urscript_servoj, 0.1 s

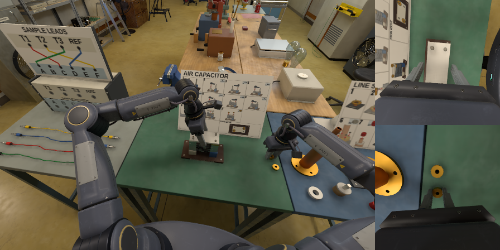R joints 56 62 82 95 101 -92 -159, 483 -307 17, 0 0 -100, -25 97 0, 24. L joints 20 60 78 90 120 -80 -27, 472 2 120, 0 -33 -95, -100 1 0, 70. Torso joints 495. Base. Camera 52 10 629, 68 10 -73, 14 -99 0
servoj([0.9734, 1.0801, 1.4225, 1.6544, 1.7654, -1.6053, -2.7775]) # right
rq_move(199) # right
servoj([0.3475, 1.0441, 1.3566, 1.5706, 2.1012, -1.4033, -0.4647]) # left
rq_move(92) # left
set_torso([0.495])
set_base([0.000, 0.000, 0.0000])

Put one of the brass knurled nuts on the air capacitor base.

servoj([0.9649, 1.0800, 1.4412, 1.6515, 1.7687, -1.6263, -2.7687]) # right
rq_move(225) # right
servoj([0.3467, 1.0325, 1.3669, 1.5655, 2.1125, -1.4159, -0.4652]) # left
